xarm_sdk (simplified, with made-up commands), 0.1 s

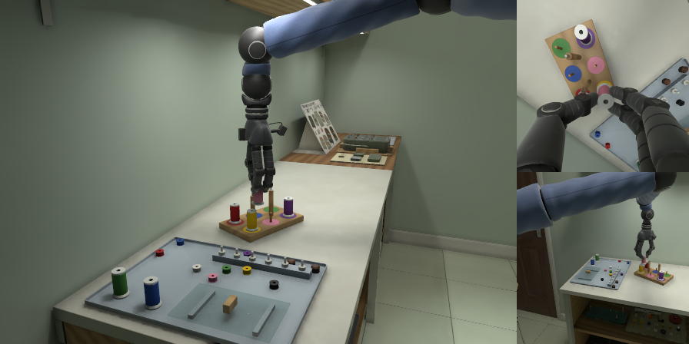R 780 -628 150, 0 1 -100, -66 75 1, 14, tips 0 -18 176, 15 20 178, -15 19 178. Base. Camera 408 299 450, 36 -90 -26, -93 -37 -1
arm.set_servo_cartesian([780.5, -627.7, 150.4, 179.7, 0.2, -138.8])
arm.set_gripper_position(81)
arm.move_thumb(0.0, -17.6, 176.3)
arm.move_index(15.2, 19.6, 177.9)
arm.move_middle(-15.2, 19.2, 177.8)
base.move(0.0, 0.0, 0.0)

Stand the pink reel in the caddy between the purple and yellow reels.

arm.set_servo_cartesian([766.2, -663.9, 139.6, 180.1, -0.3, -130.3])
arm.set_gripper_position(0)
arm.move_thumb(0.0, -7.1, 171.8)
arm.move_index(15.2, 10.8, 174.9)
arm.move_middle(-15.2, 9.6, 174.2)
